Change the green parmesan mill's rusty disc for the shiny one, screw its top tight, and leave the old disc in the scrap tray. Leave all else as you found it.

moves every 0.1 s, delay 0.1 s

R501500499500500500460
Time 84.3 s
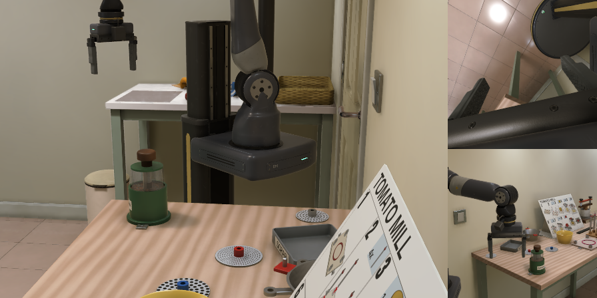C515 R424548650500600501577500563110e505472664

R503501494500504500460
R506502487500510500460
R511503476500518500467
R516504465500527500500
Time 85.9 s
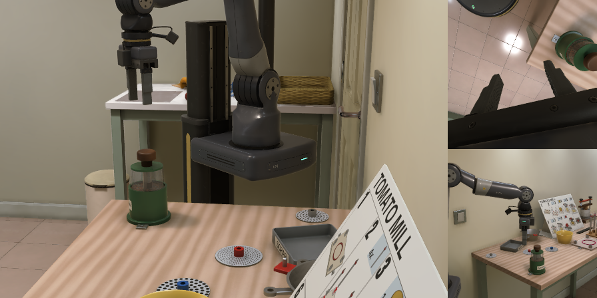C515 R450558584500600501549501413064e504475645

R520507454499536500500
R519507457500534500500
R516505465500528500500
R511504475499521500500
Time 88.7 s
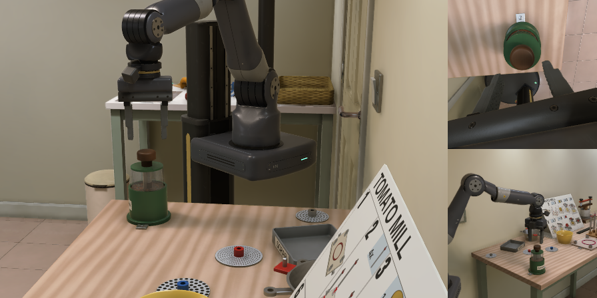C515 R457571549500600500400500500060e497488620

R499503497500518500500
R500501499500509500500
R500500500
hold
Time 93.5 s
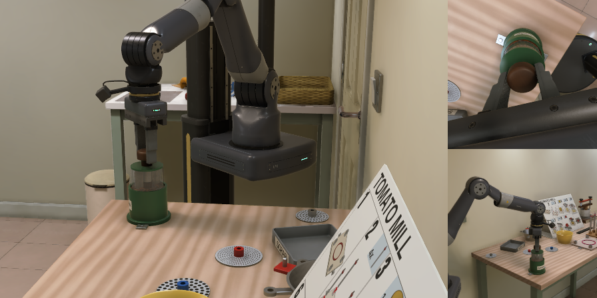C515 R456582547499600500440500580039e496492616

R500500501500489500500
hold
hold
R500500501500500500511
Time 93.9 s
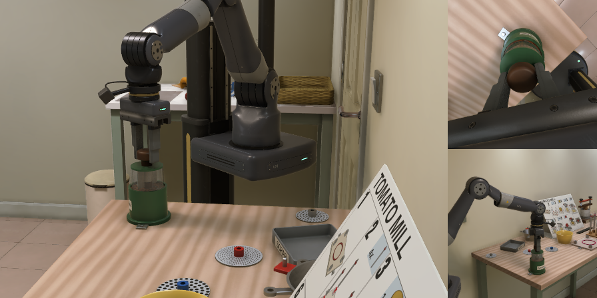C515 R456582547499600500426500568039e495492616

hold
hold
hold
R500499500500504500500
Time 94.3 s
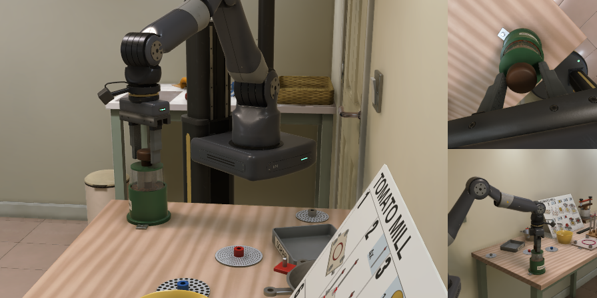C515 R456582547499600500426500567050e495492616

R500499501500523500500
R501499501501544500500
R501499501501553500500
R501500500500554500500
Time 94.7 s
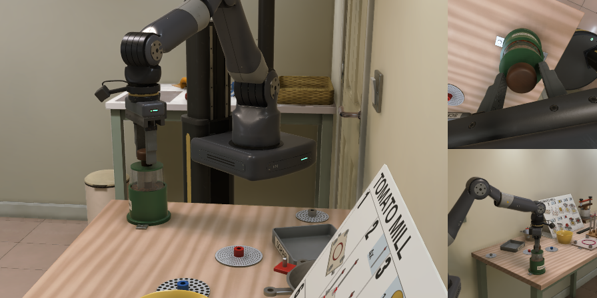C515 R456582547499600500463499593050e495492615

R501499501500554500500
R501499501500555500500
R500499501500555500500
R500500501500555499500
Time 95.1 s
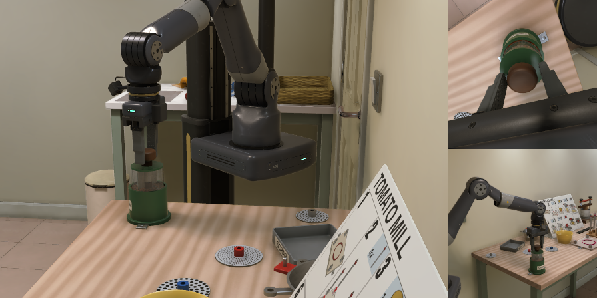C515 R456582547499600500534500594050e495492615

R501500501500555499500
R501499500501554500500
R501499500501555500500
R501500501500556500500
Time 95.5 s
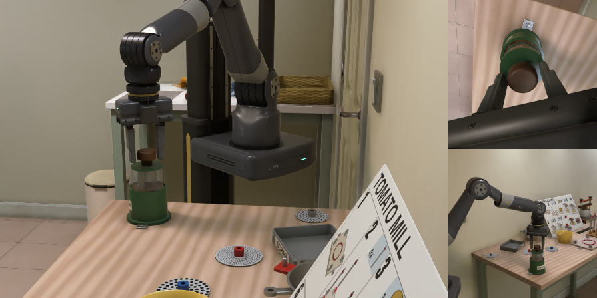C515 R456582547500600501596500528050e495492615

R500500501500555500500
R500499501500555500500
R500499500500554500500
R501499500500555499500
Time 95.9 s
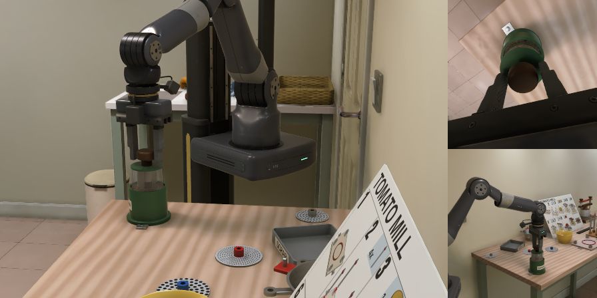C515 R456582547500600500585500448050e495492615

R501499501500555499500
R500499501500555500500
R500500501501555500500
R501500501501554500500
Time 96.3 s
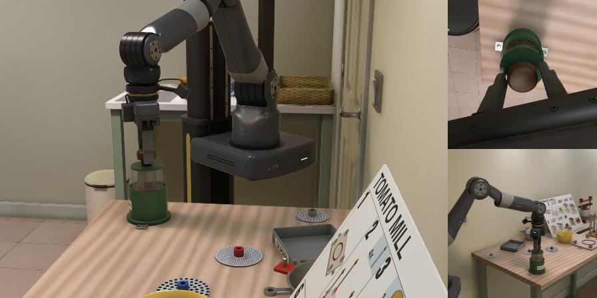C515 R456582547501600500518499402050e495492616

R501499500500555500500
R501499500500555500500
R500499501500554500500
R500500501500555500500
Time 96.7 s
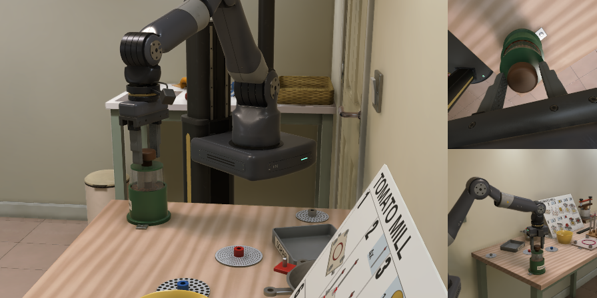C515 R457582547500600500448500414050e495492615

R500499501500555500500
R500499500500555500500
R501499500500555500500
R501500500500552500500
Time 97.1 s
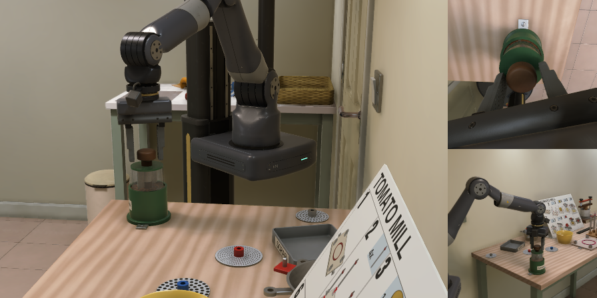C515 R456582547500600499400500491050e495492616

R500500501500532500500
R500499501500511500500
hold
R501499500500500500460
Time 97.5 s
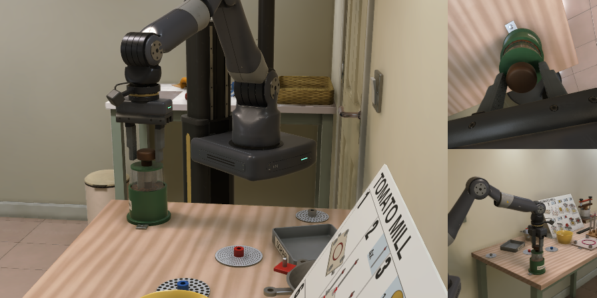C515 R456582547499600500405500530050e495492616

R501500500500500500460
R501500501500499500460
R500500501500499500490
R500500501500496500490
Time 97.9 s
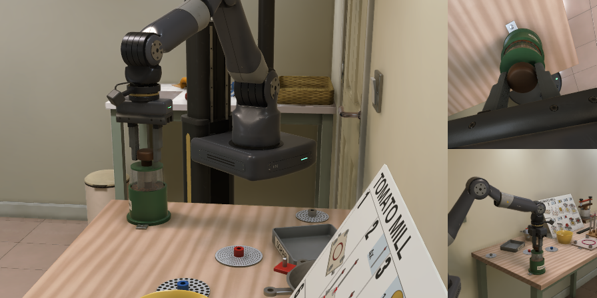C515 R456582547500600500405500530039e495492616

R500500501500477500490
R500499501500456500490
R500499501500447500500
R500499501499446500500
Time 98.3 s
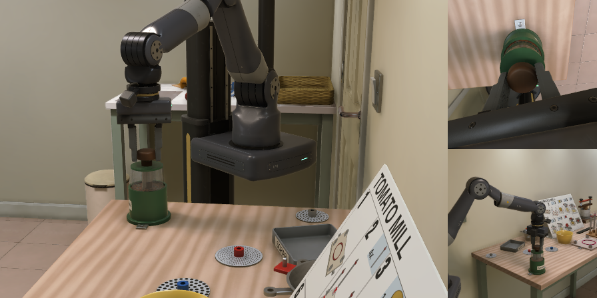C515 R456582547500600500400500495039e495492615

R500499501499445500500
R500499501499445500500
R500499501499445500500
R500499501499445500500
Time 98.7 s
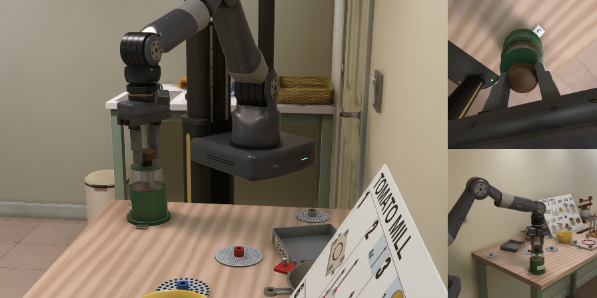C515 R457582547500600500436500423039e495492615

R500499501499445500500
R500499501499445500500
R500499501499445500500
R500499501498446500500
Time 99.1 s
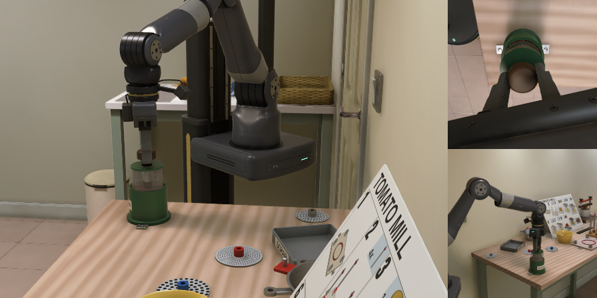C515 R457582547500600501524501403039e495492615

R500499501498445500500
R500499501499445499500
R500499501499445499500
R500499501499445499500
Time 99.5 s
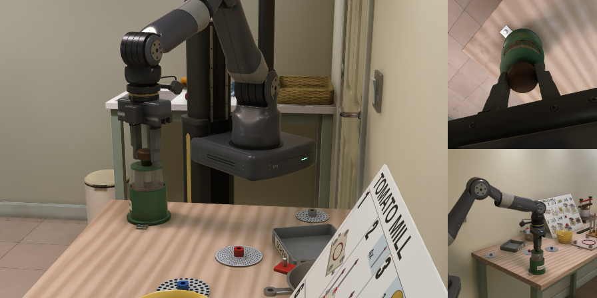C515 R457582547500600501588501453039e495492615

R500499501499445499500
R500500501499445499500
R500500501499445499500
R500500501499445499500
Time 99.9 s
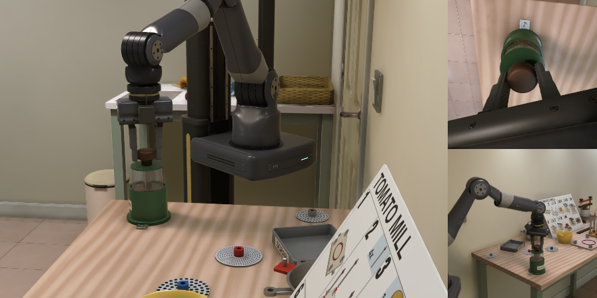C515 R456582547499600501594501533039e495492615

R500499501500445499500
R500499501500446499500
R500499501500445499500
R500499501500445500500
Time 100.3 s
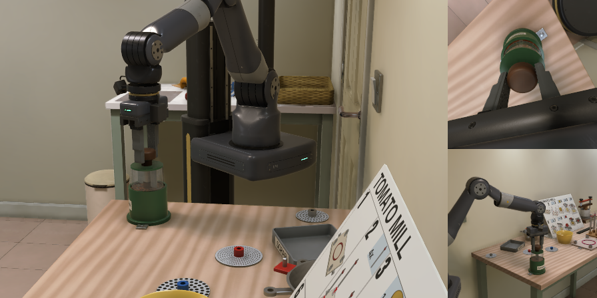C515 R456582547499600500539500592039e495492615

R500499501500445500500
R500499501500445500500
R500499501500444500500
R500500501500448500500
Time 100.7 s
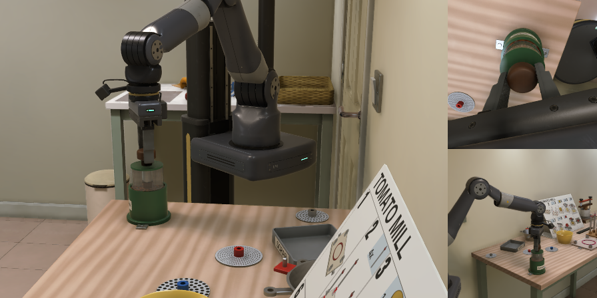C515 R456582547499600500467500595039e495492615

R500500501500468500500
hold
hold
R500500501500500500500
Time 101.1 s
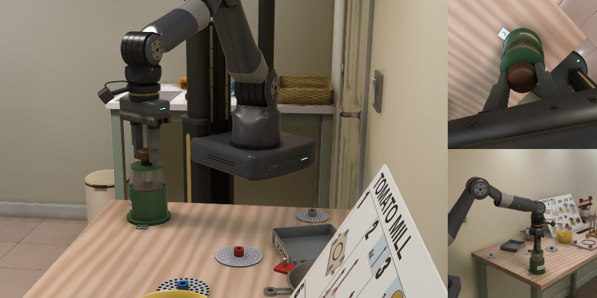C515 R456582547499600500426500567039e495492615

R500500501500500500511
hold
hold
hold
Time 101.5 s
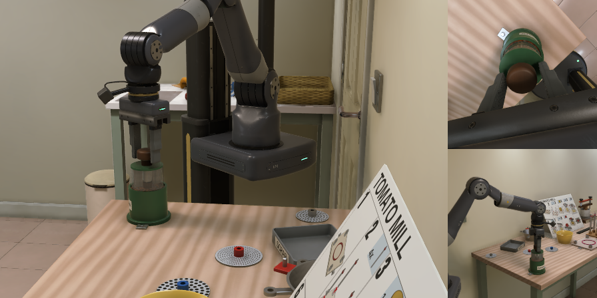C515 R456582547499600500426500567050e495492615

R501499501500504500500
R501499501500523500500
R501499500500544500500
R501499500500553500500
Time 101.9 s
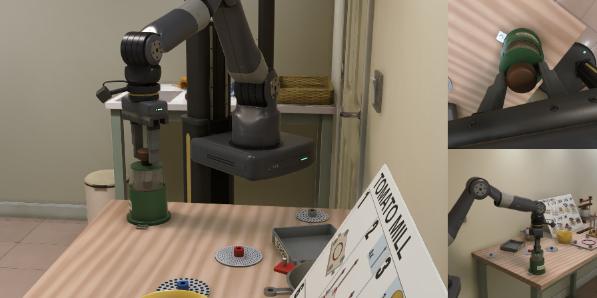C515 R456582547499600500445500583050e495492615

R501499501500554500500
R500499501500555500500
R500500501501556500500
R501500501501555500500
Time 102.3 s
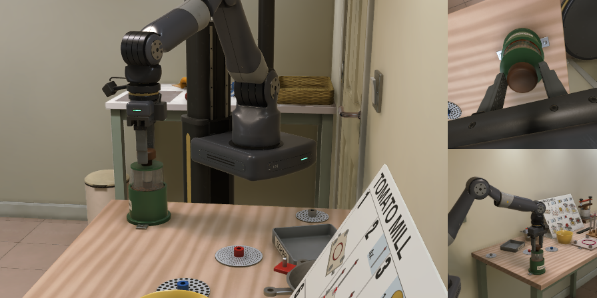C515 R456582547499600500524500597050e495492615

R501499500500555500500
R501499500500555500500
R500500501500555500500
R500500501500554500500
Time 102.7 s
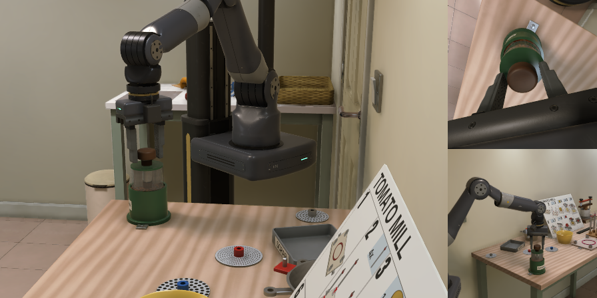C515 R456582547500600501588500547050e495492615

R501499501500555499500
R501499501500555499500
R500499500500554500500
R500499500500554500500
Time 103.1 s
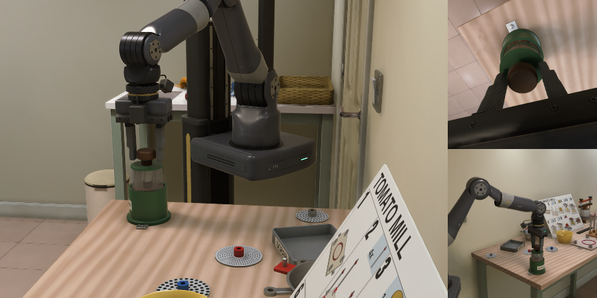C515 R457582547501600500597499476050e495492615

R501499501500555500500
R500500501501555500500
R500500501501555500500
R501500500500555500500
